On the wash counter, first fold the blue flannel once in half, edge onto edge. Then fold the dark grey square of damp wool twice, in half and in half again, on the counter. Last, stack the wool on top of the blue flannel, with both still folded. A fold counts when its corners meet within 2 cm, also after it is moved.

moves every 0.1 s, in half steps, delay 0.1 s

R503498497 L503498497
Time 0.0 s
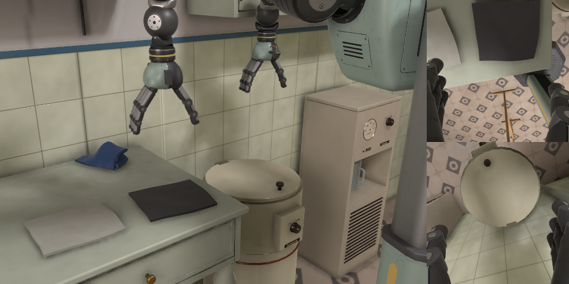C520 R544580604500600500407500464126t500425645i523574647m500574647r477574647e607482569 L472578493501600500593499536126t500576645i523426647m500426647r477426647e467470428

Li500498499r500498499
Li500490495r500490495
Li500486493r500486493
R504498499 Li500480489r500480489
Li500485491r500485491
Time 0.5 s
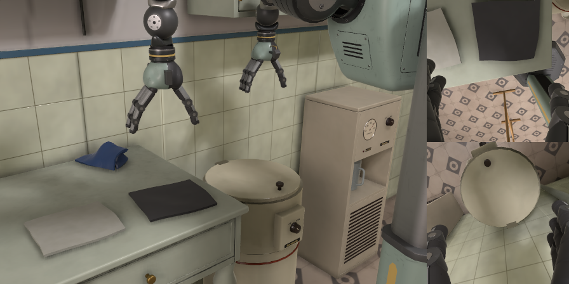C520 R544580604500600500407500464126t500425645i523574647m500574647r477574647e607482569 L472578493501600500593499536126t500576645i523415642m500426647r477415642e467470428

Li500487491r500487491
Li500491493r500491493
hold
L503498500
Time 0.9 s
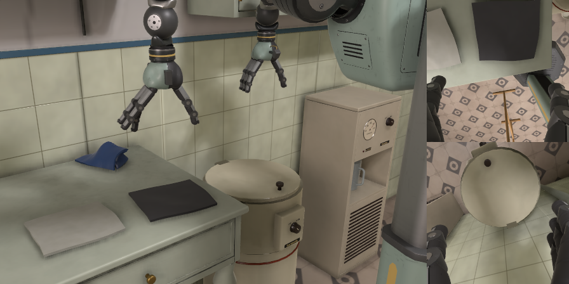C520 R544580604500600500407500464126t500425645i523574647m500574647r477574647e607482569 L472578492501600500593499536126t500576645i523398630m500426647r477398630e467470428

L489504518505496503500
L464516544509490508500
L447524561513488509500
R502500499 L446526566513486509500
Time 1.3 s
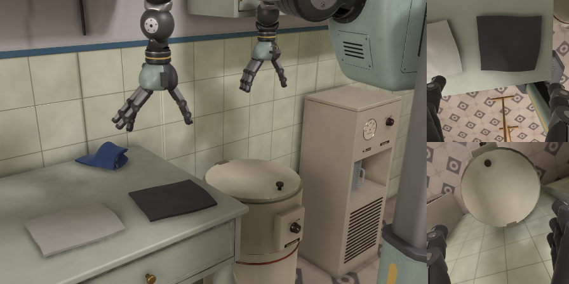C520 R544580604500600500407500464126t500425645i523574647m500574647r477574647e607482569 L466581499498600504592500540126t500576645i523398630m500426647r477398630e465474430

L449524563515486511500
L453522556515488511500e484548527
L453520556515488511500e490504543
L452522563515486511500e493476559
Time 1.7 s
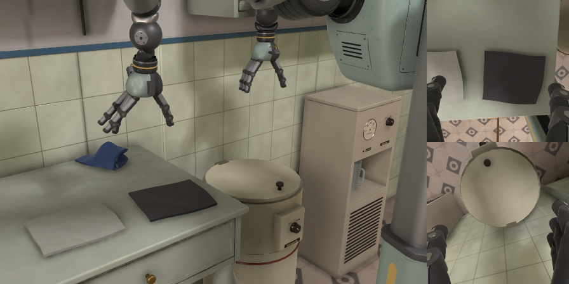C520 R544581604500600500407500464126t500425645i523574647m500574647r477574647e607482569 L454587514490599514587502549126t500576645i523398630m500426647r477398630e460486434

L450522567515486511500
L448524569515488511500
L445524568518488511500
L445524568518486511500
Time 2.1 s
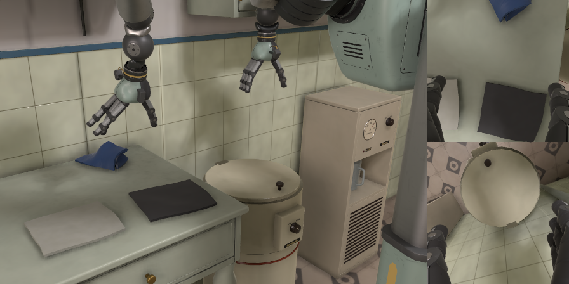C520 R544581604500600499407500464126t500425645i523574647m500574647r477574647e607482569 L440593530480595523580503559126t500576645i523398630m500426647r477398630e459482451

L447522567518486511500
L448522569516486512500
L448522571516486512500
L448524571518486511500
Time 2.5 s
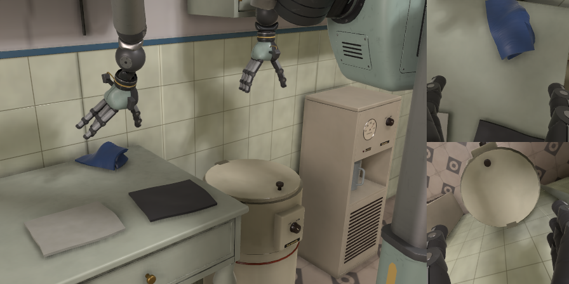C520 R544580603500600500407500464126t500425645i523574647m500574647r477574647e607482569 L429599543470591530574502567126t500576645i523398630m500426647r477398630e459483462

L457520561515490508500e512514575
L481506530507496505500
L498496507
L505496496501500502500
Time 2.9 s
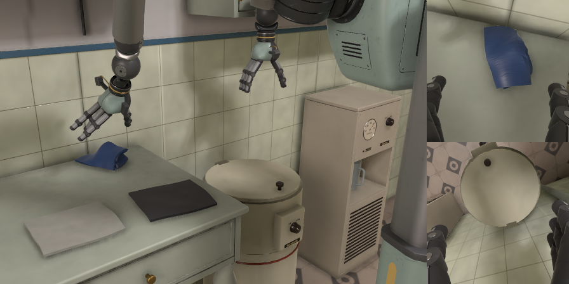C520 R544581604500600499407500464126t500425645i523574647m500574647r477574647e607482569 L421603554464587534570500572126t500576645i523398630m500426647r477398630e460485476

L503496497
L502496499
R503502500 L502496499
R504506499e493514498 Le501506504
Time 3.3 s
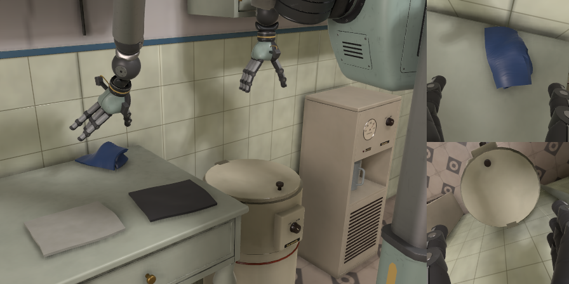C520 R544581604500600500407500464126t500425645i523574647m500574647r477574647e607482569 L421602553464587535570500572126t500576645i523398630m500426647r477398630e460485476

R505510496e495516497 Le501508502
R505514496e495520497 Le502510499
R503514497e492524497 Le502510499
R504518499e492528497 Le502512499
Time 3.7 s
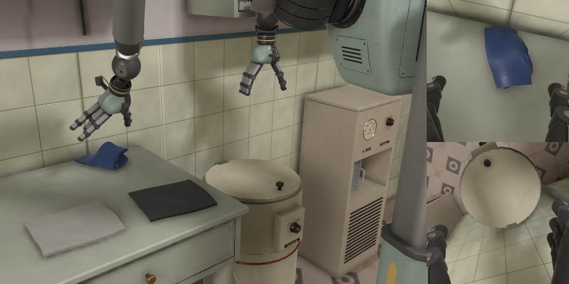C520 R544584603500600500407500464126t500425645i523574647m500574647r477574647e607485569 L421602553464587535570500572126t500576645i523398630m500426647r477398630e460487474

R504522499e492530497 Le503514497
R504526499e492534497 Le502516496
R503530497e492536497 Le502518493
R503532497e492540497 Le502520493
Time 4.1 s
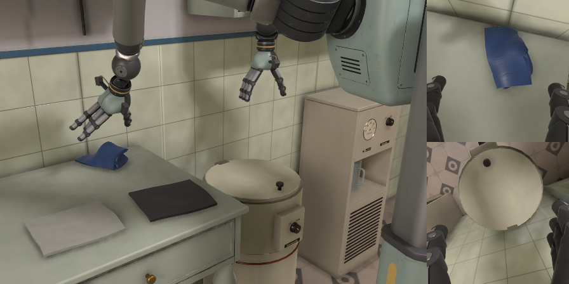C520 R544590604500600499407500464126t500425645i523574647m500574647r477574647e607491569 L421602553464587535570500572126t500576645i523398630m500426647r477398630e460490471

R503534497e495542497 L503494497e502520493
R503536497e495542497 Le503520495
R504538499e493544498 Le503522495
R504540499e493544498 Le505522496
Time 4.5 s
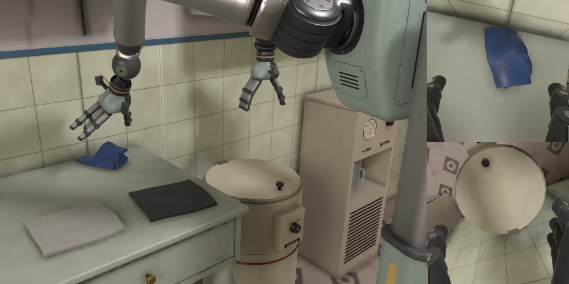C520 R544598604500600500407500464126t500425645i523574647m500574647r477574647e607500569 L421602553464587535570500572126t500576645i523398630m500426647r477398630e461494468

R503542497e493546498 Le505524496
R503542497e493548498 Le505524496
R503536497e493544498 Le505524496
R503534497e495542497 Le505524496
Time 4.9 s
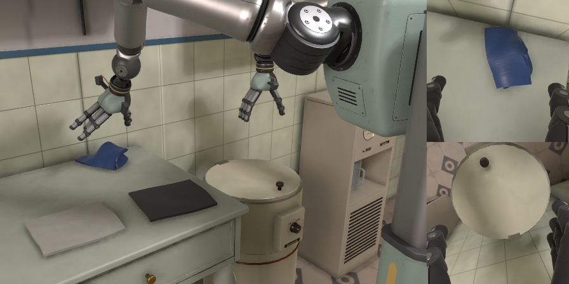C520 R544608604500600499407500464126t500425645i523574647m500574647r477574647e607509569 L421602553464587535570500572126t500576645i523398630m500426647r477398630e462498465

R504536499e495542497 Le505524496
R504536499e495542497 Le506524498
R503538497e495546497 L502498499500498500500e506526498
R503542497e493550498 Le506528498
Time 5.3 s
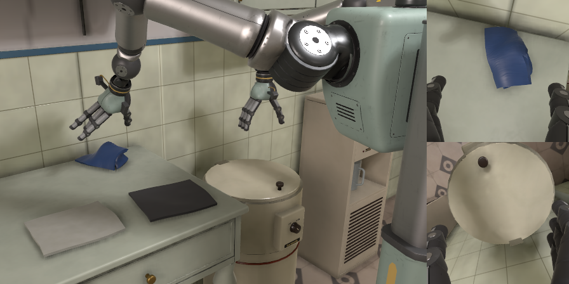C520 R544615604500600500407500464126t500425645i523574647m500574647r477574647e607515569 L421602553464587535570500572126t500576645i523398630m500426647r477398630e462502463

R504540499e493546498 L504496499e506526498
R504536499e495542497 L504496499e506524498
R503534497e495542497 Le507524499
R503534497e495544497 Le507526499
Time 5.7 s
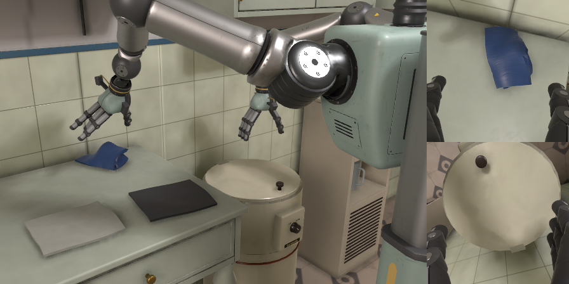C520 R544624604500600499407500464126t500425645i523574647m500574647r477574647e607524569 L421602553464587535569500572126t500576645i523398630m500426647r477398630e463508461

R502534499e495542497 Le507526499
R503532500e495540497 Le507526499
R504528499e495538497 Le507524502
R503524497e495534497 Le505520503
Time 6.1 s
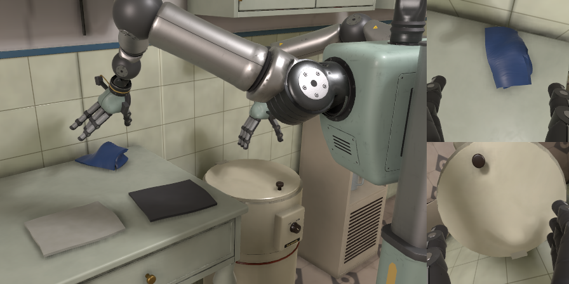C520 R544632604500600500407500464126t500425645i523574647m500574647r477574647e607532569 L421602553464587535569500572126t500576645i523398630m500426647r477398630e465513459

R503522497e495528497 Le505514503
R503518497e495524497 Le504512505
R503516497e495522497 L503500497e502510506
R503512497e493518498 Le502508506
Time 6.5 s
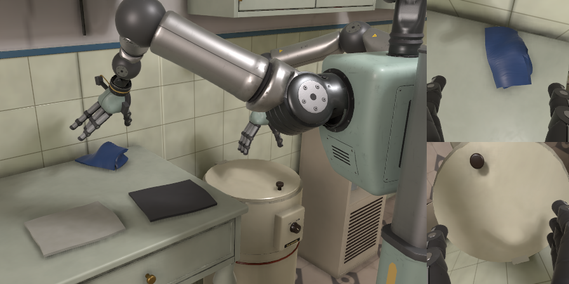C520 R544637604500600500407500464126t500425645i523574647m500574647r477574647e607538569 L421602553464587535569500572126t500576645i523398630m500426647r477398630e466517458

R503508497
R504504499
hold
hold
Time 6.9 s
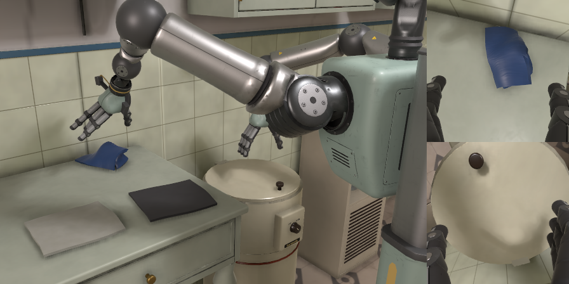C520 R544638604500600500407500464126t500425645i523574647m500574647r477574647e607539569 L421602553464587535569500572126t500576645i523398630m500426647r477398630e466518458

hold
L494516521500514500500t500497500m500503500
L486532542500528500500t500493500m500507500
L482540550500532500500t500491500m500509500
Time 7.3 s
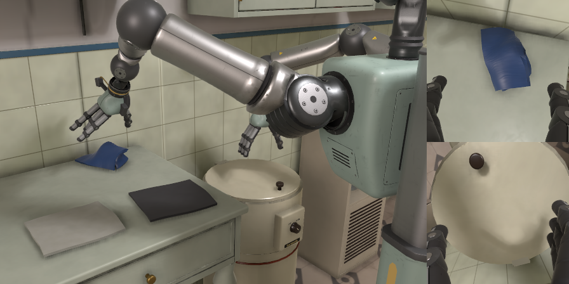C520 R544638603500600500407500464126t500425645i523574647m500574647r477574647e607539569 L420605556467587537574500567126t500574645i523398630m500428647r477398630e466518460

R502500499 L485538550501532502500m500502500
L487536549501532502500t500492502i500501501m500513503r500501501
L487534543501530502500t500502500i500500499m500501500r500500499
L492520528501520502500t500500499m500503499
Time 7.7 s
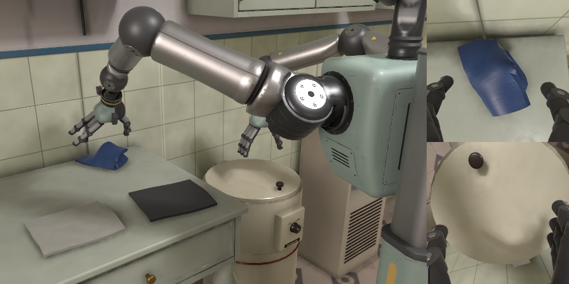C520 R544638604500600500407500464126t500425645i523574647m500574647r477574647e607539569 L416615569477587544589500545108t500565646i523399630m500439648r477399630e465524472

Lt500499499m500499498
Lt500497499
Lt500488502i500498498m500518502r500498498
L503498497t500499500i500496496m500499500r500496496
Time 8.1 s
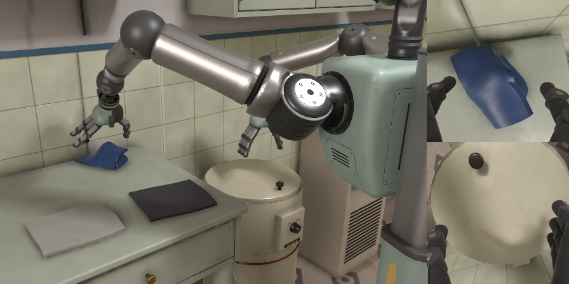C520 R544638603500600500407500464126t500425645i523574647m500574647r477574647e607539569 L416616570479586546591500542103t500563646i523402633m500442647r477402633e465525473

Li500498498m500497499r500498498
hold
L503496497t500502499
Li500497498r500497498
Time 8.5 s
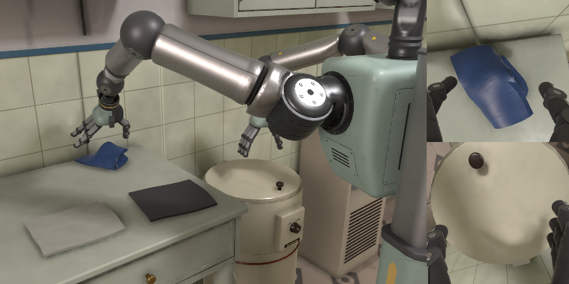C520 R544638604500600499407500464126t500425645i523574647m500574647r477574647e607539569 L416616570479586546591500542106t500564645i523404635m500439646r477404635e465525473

Lm500499500
Li500496497r500496497
Li500495496r500495496
L504510499t500496500m500505500
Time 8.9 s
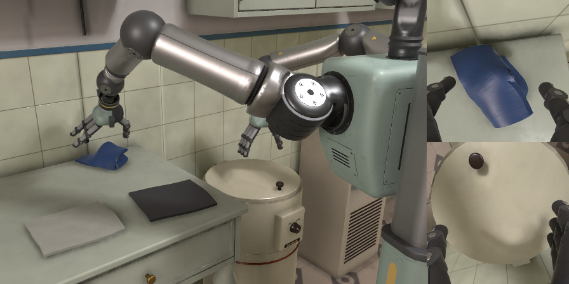C520 R544638604500600500407500464126t500425645i523574647m500574647r477574647e607539569 L416616570479586546591500542107t500563645i523400631m500438646r477400631e465525473

L503534500499498498500t500492500m500508500
L502548499t500489500m500511500e493534519
L502548499t500490500m500506500
L503540497m500506500
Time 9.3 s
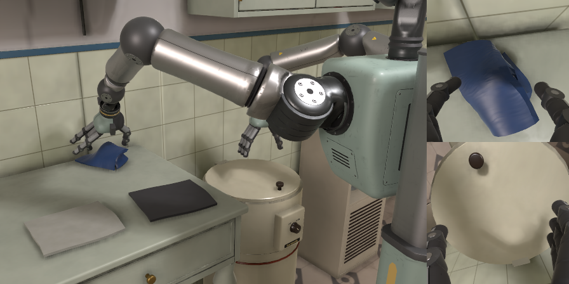C520 R544638604500600499407500464126t500425645i523574647m500574647r477574647e607540569 L416625570479587545590500543088t500554645i523397629m500448646r477397629e464530475

L503528497t500503501i500501500m500507501r500501500
L503518497t500492501i500503503m500523499r500503503
L503512497t500502500i500499500m500501500r500499500
L504508499t500498499
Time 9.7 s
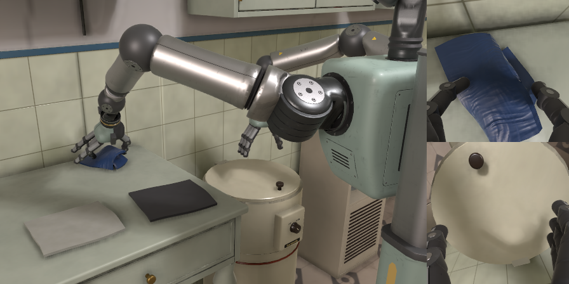C520 R544638604500600500407500464126t500425645i523574647m500574647r477574647e607539569 L416630570479587545590500543071t500551646i523398630m500462647r477398630e463532476

L503506497t500497499m500492500
L503502497t500498499m500495500
Lm500498500
hold
